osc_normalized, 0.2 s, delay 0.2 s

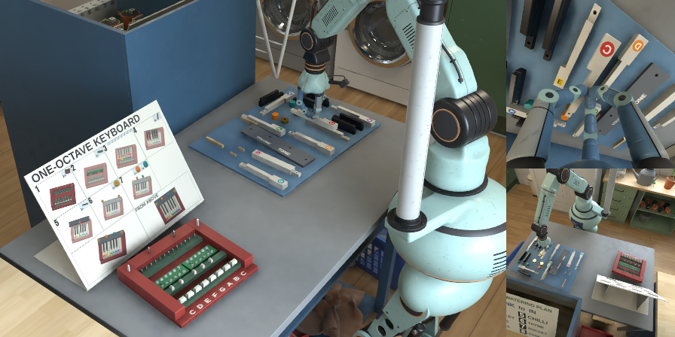R 506 14 86, 0 -1 -100, -24 97 -1, 2, tips 0 -15 146, 6 2 146, -5 2 146. Base. Camera -810 1172 1140, 66 -47 -59, -58 -82 1

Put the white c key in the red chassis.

[0.001, 0.003, 0.002, 0.000, 0.000, 0.000, 0.98, 0.000, 0.006, -0.003, -0.007, -0.004, -0.003, 0.000, 0.000, 0.000, 0.000, 0.000, 0.000]
